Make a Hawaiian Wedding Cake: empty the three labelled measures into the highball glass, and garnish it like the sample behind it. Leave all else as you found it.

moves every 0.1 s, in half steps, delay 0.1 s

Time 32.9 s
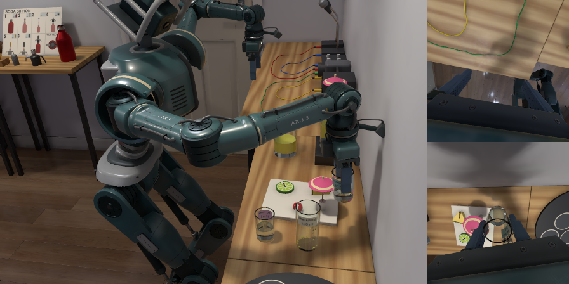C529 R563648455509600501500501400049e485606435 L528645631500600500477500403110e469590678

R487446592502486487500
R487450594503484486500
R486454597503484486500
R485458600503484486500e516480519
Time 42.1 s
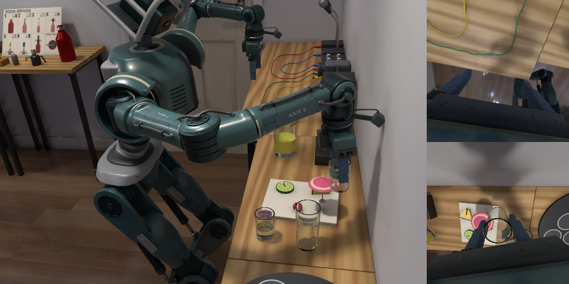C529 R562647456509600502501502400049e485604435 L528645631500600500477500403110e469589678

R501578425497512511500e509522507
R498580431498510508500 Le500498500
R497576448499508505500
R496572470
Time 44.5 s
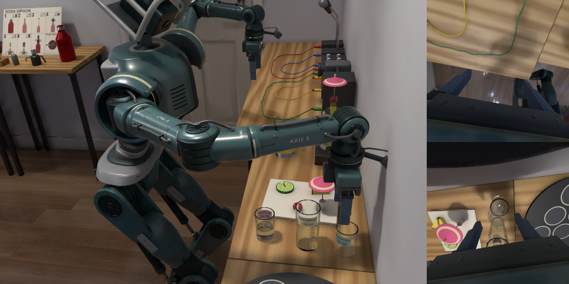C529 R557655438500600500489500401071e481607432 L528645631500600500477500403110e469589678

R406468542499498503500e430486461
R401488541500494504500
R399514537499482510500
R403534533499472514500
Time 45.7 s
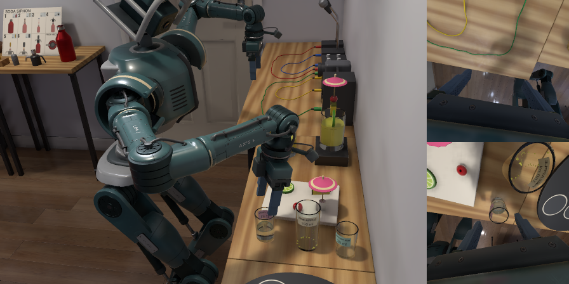C529 R518661453483598496523500403071e460610420 L528645631500600500477500403110e469590678

hold
R500500500
hold
hold
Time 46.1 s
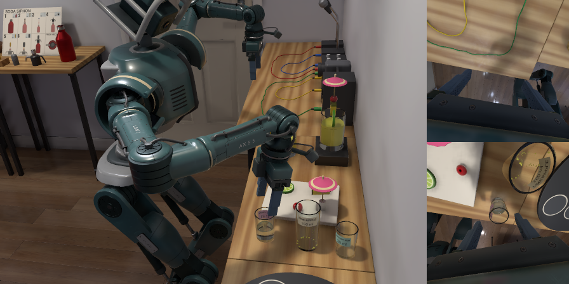C529 R518662453483598496523500403071e460610420 L528645631500600500477500403110e469590678

R499518498
R497536495
R492552495e491512496
R492554495e492510498
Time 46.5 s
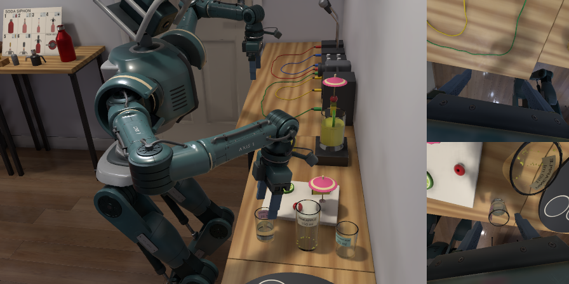C529 R518667453483598496523500403071e459612420 L528645631500600500477500403110e469589678

R492548498
R495538499
R496524500
hold
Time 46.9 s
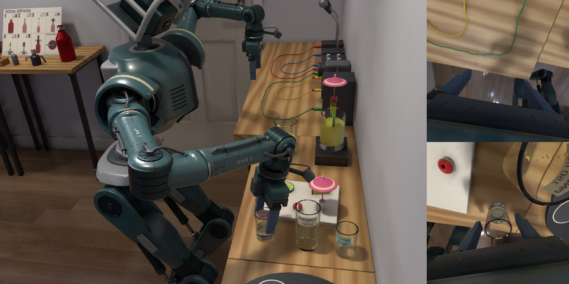C529 R516676452483598496523500403071e459614420 L528645631500600500477500403110e469589678

R500502500
hold
hold
R500500500500500500468
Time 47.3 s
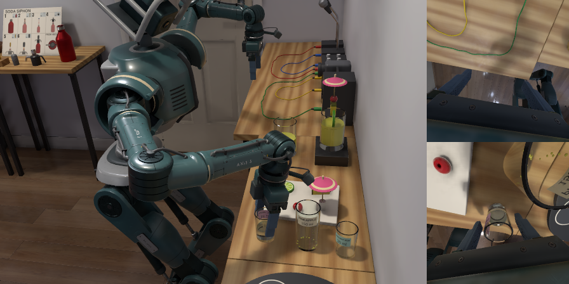C529 R516677452483598496523500403071e459614420 L528645631500600500477500403110e469589678

hold
hold
hold
hold
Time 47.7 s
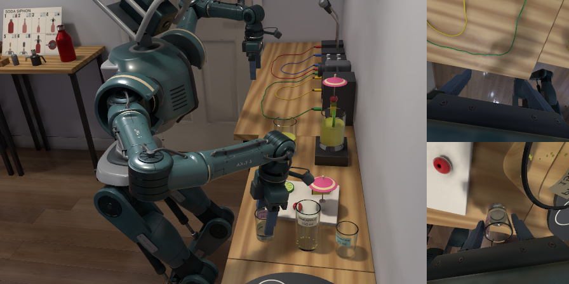C529 R516677452483598496523500403053e459614420 L528645631500600500477500403110e469589678

hold
hold
hold
R500476500
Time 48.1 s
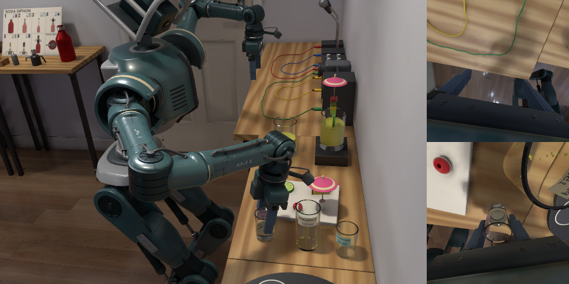C529 R516677452483598496523500403049e459614420 L528645631500600500477500403110e469589678

R500454507
R501442532501500497500
R502440562501500497500
R507442582501502495500
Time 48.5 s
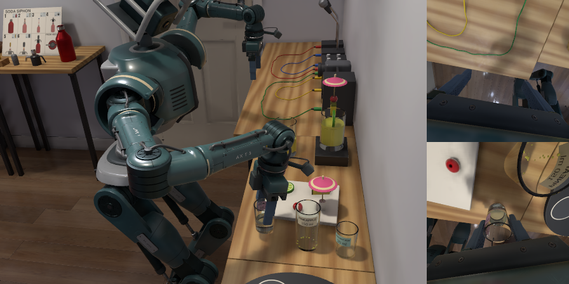C529 R516669455484599496523500403049e459612420 L527644631500600500477500403110e469589678

R513446592504504491500e545474520
R520452595505506490500
R525452597505506490500
R528454597505504490500
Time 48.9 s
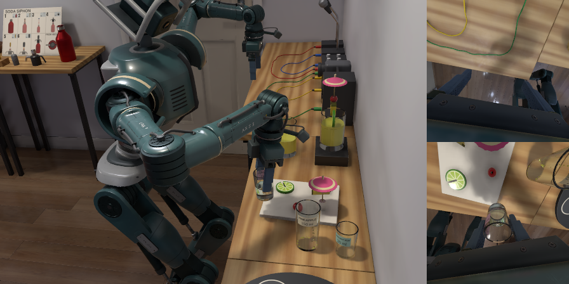C529 R519657476490599499520501402049e471606425 L527645631500600500477500403110e469590678

R530456596505504490500
R533458597507504489500
R537458597506504487500
R539460596504506488500e560472557
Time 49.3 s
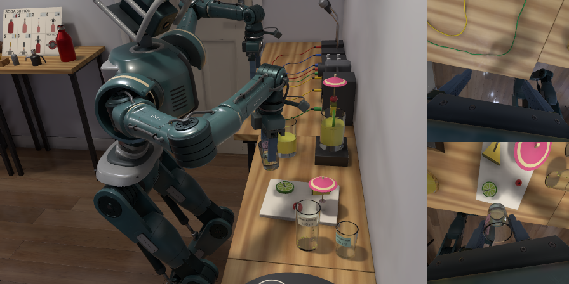C529 R524648494496600502518503402049e481603432 L528645631500600500477500403110e469590678

R540462597504506488500e556466562
R542466596506504487500
R544470597506504487500
R548472595506506487500
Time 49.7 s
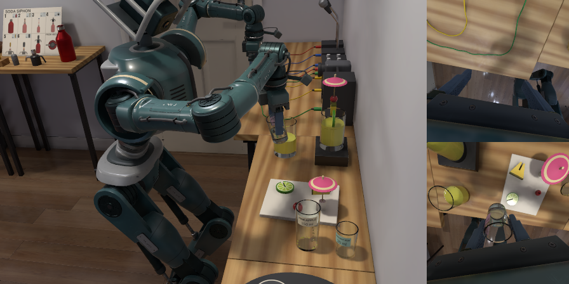C529 R532641515505600506514505401049e493597445 L528645631500600500477500403110e469589678

R549478597506506487500
R552484597506504487500
R556492597506504487500e534488584
R560504592506504487500e529494583
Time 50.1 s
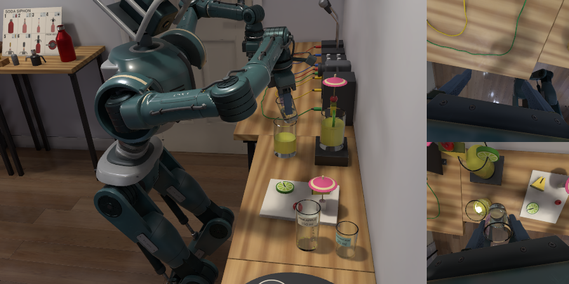C529 R542636535514599509511508401049e503594462 L527645631500600500477500403110e469589678

R563518586505504490500e526506582
R565540573504504491500
R561554559503502493500
R547556535
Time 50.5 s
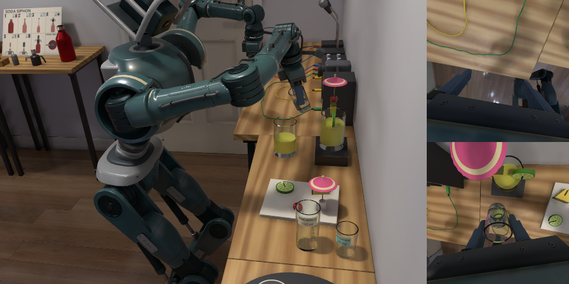C529 R557641555522597512509510401049e510597483 L528645631500600500477500403110e469589678

R530542515
R515526502
hold
R502502499
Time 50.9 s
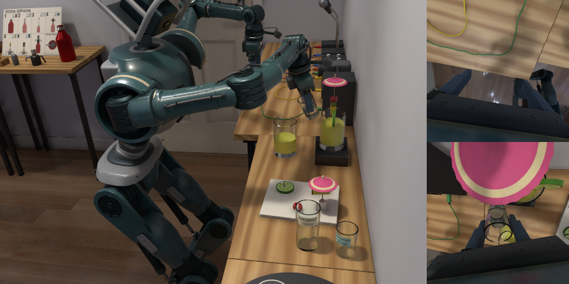C529 R562649559523597513509511401049e511601487 L528645631500600500477500403110e469589678

hold
hold
hold
R491500501503502486500
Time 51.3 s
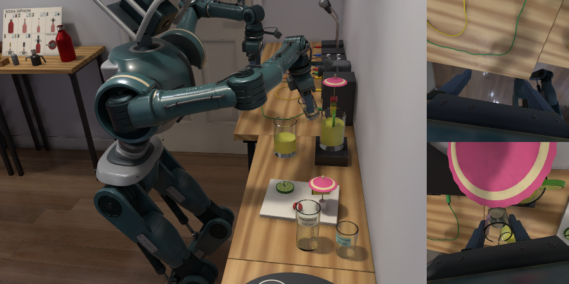C529 R562649558523597513509511401049e511601487 L528645631500600500477500403110e469589678

R481502500510502473500
R472500496514500461500e487488431
R470500492515500456500
R475500494515500451500
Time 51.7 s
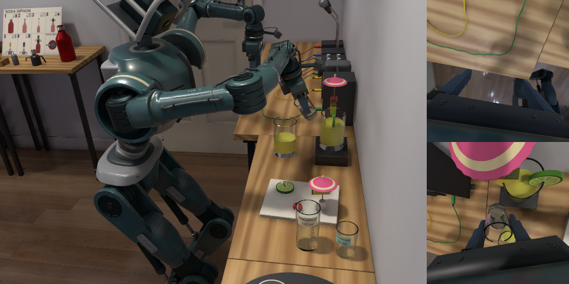C529 R559649558539590518510515402048e509600478 L528645631500600500477500403110e469589678

R482502497517500450500
R490502499516498453500
R495500499515498458500
R498498501513500464500
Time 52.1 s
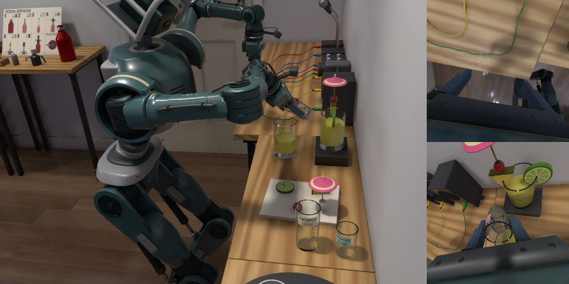C529 R555650557567569527517521404048e507602468 L528645631500600500477500403110e469589678

R501496502511500468500e499530491
R503496501511500468500
R504494500511500468500
R503496501511502468500e498538497
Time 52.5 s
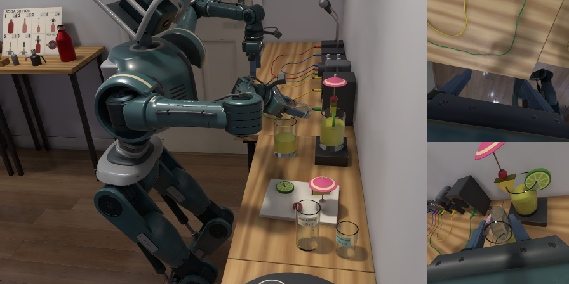C529 R555649557583545533524525406048e506611464 L528645631500600500477500403110e469589678

R503492501510502466500
R501492502511500468500
R503490501509500469500
R500490500509500469500e497532499
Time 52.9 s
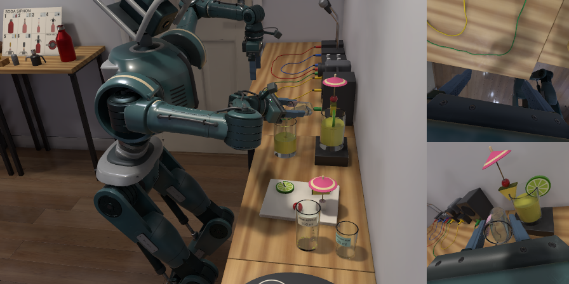C529 R556648557591522535529526408048e506619464 L528645631500600500477500403110e469589678

R496490500509500469500e498530504
R495490499510500470500e497530502
R493492497510500473500e497528502
R496494498506500483500
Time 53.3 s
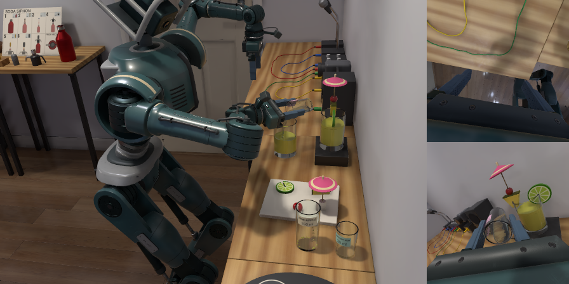C529 R555646557593500536535526410048e505625465 L528645631500600500477500403110e469589678

hold
hold
hold
hold
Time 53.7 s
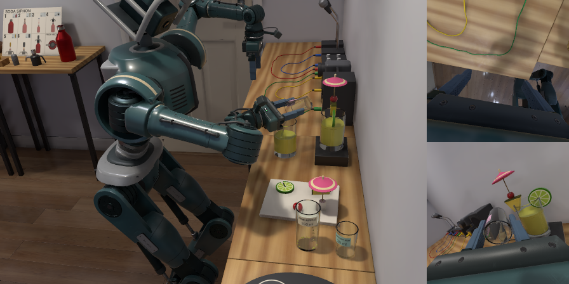C529 R555646557593494536536525410048e505626465 L528645631500600500477500403110e469589678

hold
hold
hold
hold
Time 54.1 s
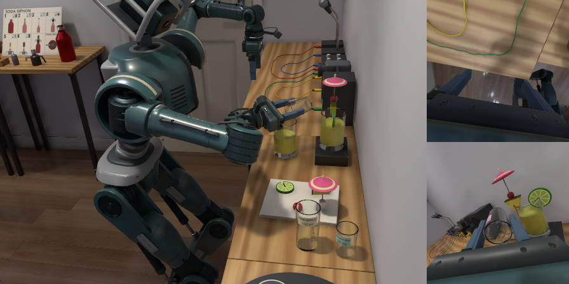C529 R555646557593494536536525410048e505626465 L528645631500600500477500403110e469589678

hold
R501502502498500508500
R504506502493500520500
R505510501487500533500
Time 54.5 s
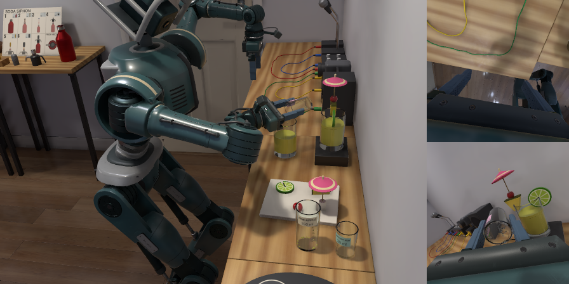C529 R555646557593496536536525410048e505626465 L528645631500600500477500403110e469589678

R507512500485500544500e506444499
R503514501482500555500
R497512499478500564500
R496510498477500570500
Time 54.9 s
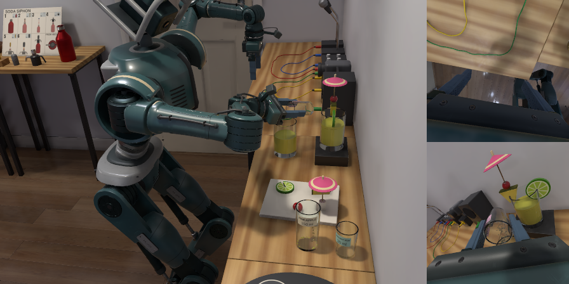C529 R556648557590528534528525407048e506615464 L528645631500600500477500403110e469590678

R497506499477500570500e503420524
R504504502478500569500
R512500504478500569500
R520500507479500566500
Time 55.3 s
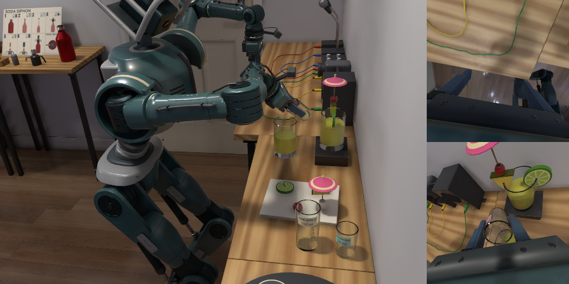C529 R556650557564572525516520403048e507600469 L527644631500600500477500403110e469589678

R524496509480500561500
R509476499486500543500
R488452484492500526500
R464440456497498514500
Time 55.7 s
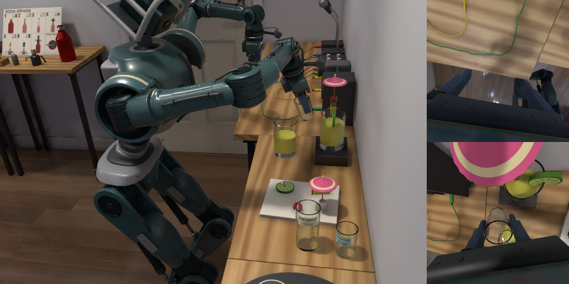C529 R560648558528595514509512401048e510597483 L528645631500600500477500403110e469589678

R446444437496498509500
R437462421496496509500e474474422
R436478413495496510500e469482418
R440496403494496513500e466498413
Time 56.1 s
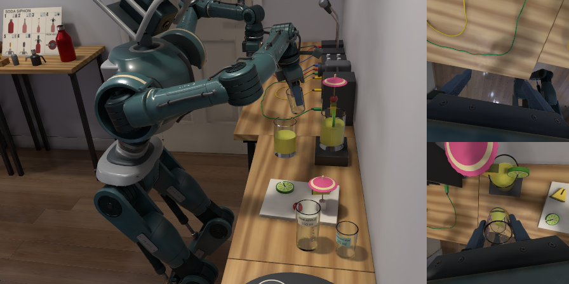C529 R548636545519597512510510401048e504591468 L528645631500600500477500403110e469589678

R443508401494496513500e463506415
R446518399494494513500e459512417
R448524398494494513500e457520421
R453530398494496513500e452522424
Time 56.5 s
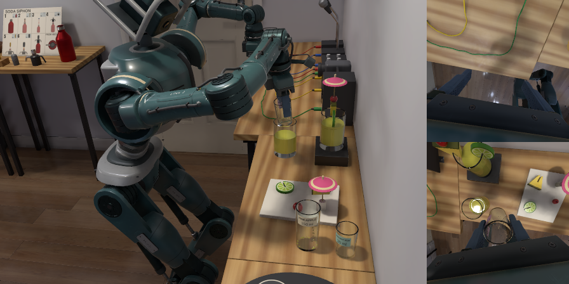C529 R537638524510599508514507401048e496593450 L528644631500600499477500403110e469589678

R455534398494496513500e448522429
R456536400494496513500e447526436
R459538401494496513500e445528440
R462542402494494513500e440524443
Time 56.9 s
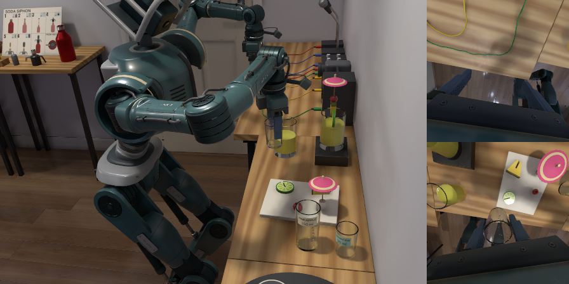C529 R529643506502600505516505401048e487597439 L528644631500600500477500403110e469589678

R465542402496494512500
R467544403495496510500
R469546402495496510500
R472546403493496511500
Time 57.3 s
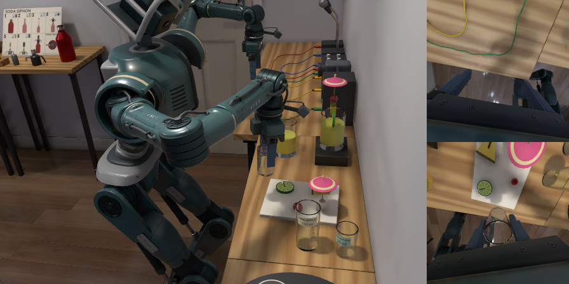C529 R522653485494600502519503402048e474603427 L528645631500600500477500403110e469590678

R475546403494496513500
R482548404495496510500
R487552405496496509500e456514482
R492554425
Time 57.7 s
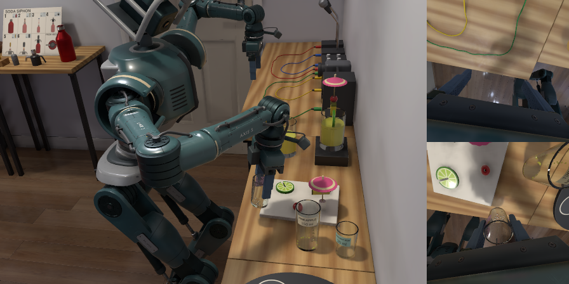C529 R517663464486599497522501402048e463608421 L528645631500600500477500403110e469590678

R501556451498498501500
R502548476
R502536492
R502518499
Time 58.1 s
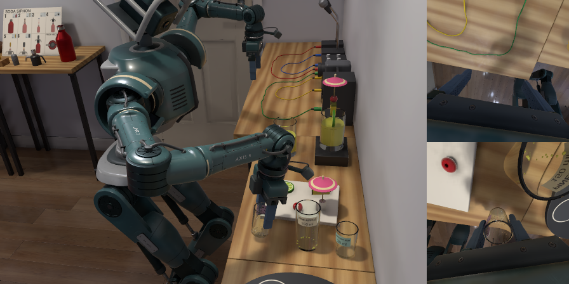C529 R516675452484599496524500403048e458612419 L528645631500600500477500403110e469589678

R501508502
hold
hold
R500504500501500502517
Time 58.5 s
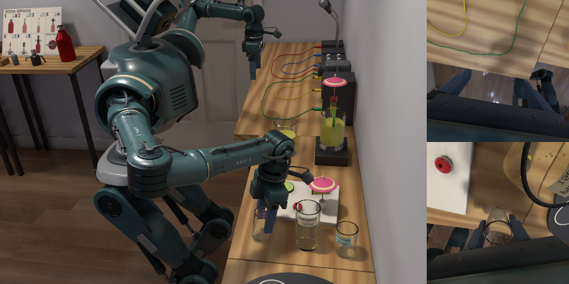C529 R516676452484599496524500403048e459612419 L527645631500600500477500403110e469589678

hold
hold
hold
hold
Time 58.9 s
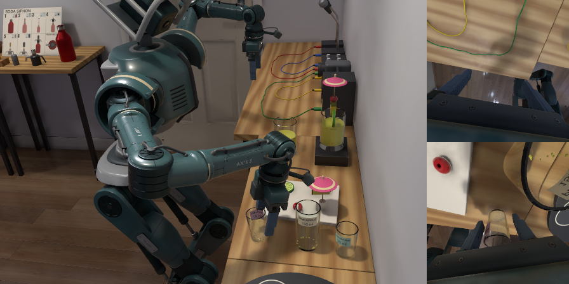C529 R516677452483598496524500403065e459612420 L528645631500600500477500403110e469589678

hold
hold
hold
R500496500
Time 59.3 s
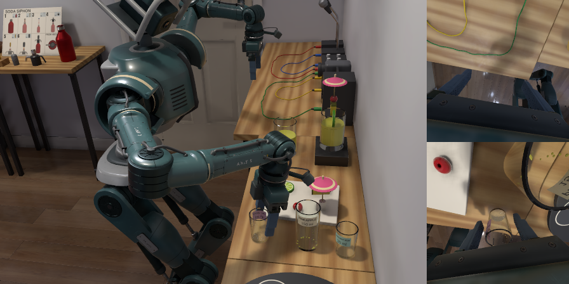C529 R516677452483598496524500403065e459612420 L528645631500600500477500403110e469589678

R503478501
R507456503
R511434503
R513424506501498497500
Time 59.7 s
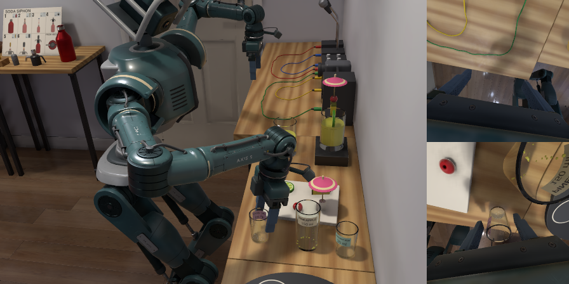C529 R517672452483598496524500403065e459611420 L528645631500600500477500403110e469589678

R516432527510490489500
R516454554523480479500e489488497
R515478580533472469500e477500493
R517494597537466461500e474510492
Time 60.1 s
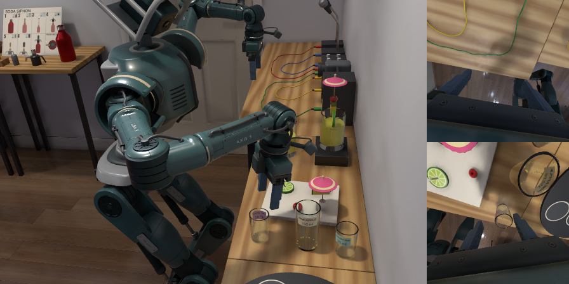C529 R520658460493600506533507406065e457608419 L528645631500600500477500403110e469589678

R518510608537462457500e473518490
R522520610535462453500
R529530606531464451500
R535536598528468450500
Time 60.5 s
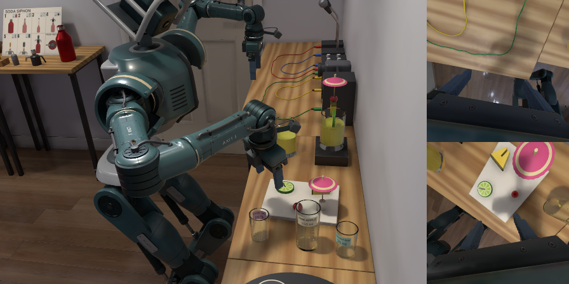C529 R524660480516594529557515419065e454611418 L527645631500600500477500403110e469590678

R542538582525472452500
R547534563519478458500
R544528539512486469500
R536522521508492481500
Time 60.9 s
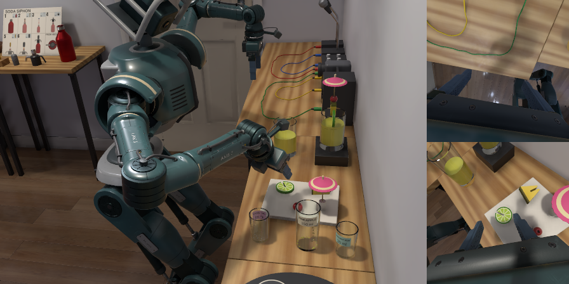C529 R532667497537579549576505435065e456618419 L527644631500600500477500403110e469590678

R522514510504496491500
R509506504501498495500
hold
hold
